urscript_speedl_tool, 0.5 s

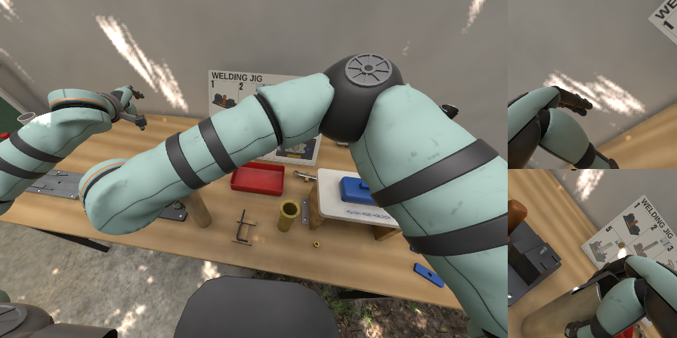R -162 362 203, 0 100 1, 7 -1 100, 51, tips 13 8 104, 18 71 105, 4 72 105. L -334 299 444, -8 88 46, 16 47 -87, 81, tips 13 10 103, 18 -89 104, 3 -89 105. Base. Head 5 45. Camera 1352, -1 79 61, 100 1 0

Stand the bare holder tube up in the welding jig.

speedl(in_tool([0.000, 0.000, 0.000, 0.00, 0.00, 0.00]), a=5) # right
rq_move(163) # right
set_thumb([0.001, 0.019, -0.002]) # right
set_index([0.000, -0.014, -0.001]) # right
set_middle([0.000, -0.009, 0.000]) # right
speedl(in_tool([0.000, 0.000, 0.000, 0.00, 0.00, 0.00]), a=5) # left
rq_move(0) # left
set_thumb([0.000, 0.000, 0.000]) # left
set_index([0.000, 0.000, 0.000]) # left
set_middle([0.000, 0.000, 0.000]) # left
set_base([0.000, 0.000, 0.000])
set_head([0.00, 0.00])
